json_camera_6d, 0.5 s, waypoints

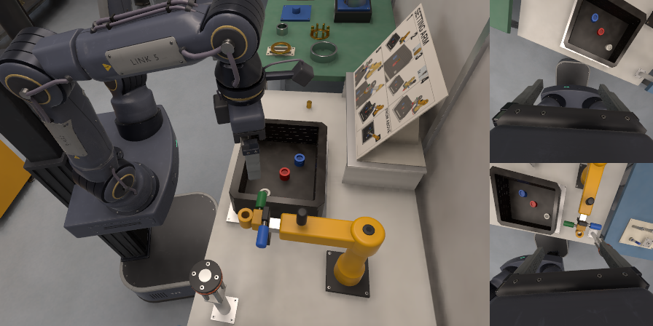R 8 -30 556, 9 60 79, 12 78 -61, 110. L -76 -307 796, 9 61 79, 12 78 -61, 110. Base. Camera 884, -9 -61 -79
{"right": {"position": [0.008, -0.030, 0.556], "rotation": [0.989, -0.151, 0.000, 0.119, 0.782, -0.611], "gripper": 0.110}, "left": {"position": [-0.076, -0.307, 0.796], "rotation": [0.989, -0.150, 0.000, 0.119, 0.782, -0.612], "gripper": 0.110}, "base": [0.000, 0.000, 0.000]}

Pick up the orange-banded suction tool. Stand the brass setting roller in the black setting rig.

{"right": {"position": [-0.016, 0.004, 0.547], "rotation": [0.974, -0.226, -0.012, 0.173, 0.777, -0.606], "gripper": 0.096}, "left": {"position": [-0.045, -0.309, 0.831], "rotation": [0.990, -0.131, -0.041, 0.078, 0.782, -0.619], "gripper": 0.070}, "base": [0.000, 0.000, 0.000]}
